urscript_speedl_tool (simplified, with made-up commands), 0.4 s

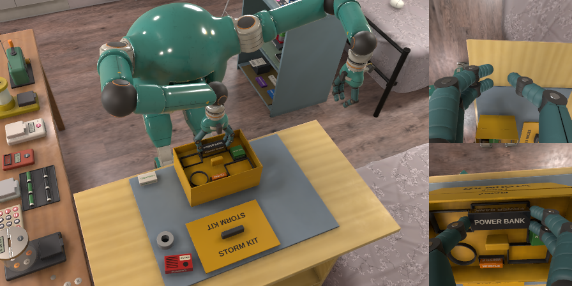R 29 1069 896, 0 100 0, 93 0 38, 80, tips 0 -50 146, 12 47 147, -12 47 147. L 469 966 1018, 1 100 0, 37 0 -93, 19, tips 0 19 145, 12 -18 146, -12 -17 147. Base. Camera 1893, 2 76 64, 100 -3 0

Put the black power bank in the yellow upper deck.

right: speedl(in_tool([-0.001, 0.002, 0.035, 0.01, 0.00, 0.00]), a=5)
right: rq_move(122)
right: set_thumb([0.000, 0.000, 0.000])
right: set_index([0.000, 0.000, 0.000])
right: set_middle([0.000, 0.000, 0.000])
left: speedl(in_tool([0.000, 0.000, 0.000, 0.00, 0.00, 0.00]), a=5)
left: rq_move(215)
left: set_thumb([0.000, 0.000, 0.000])
left: set_index([0.000, 0.000, 0.000])
left: set_middle([0.000, 0.000, 0.000])
set_base([0.000, 0.000, 0.000])
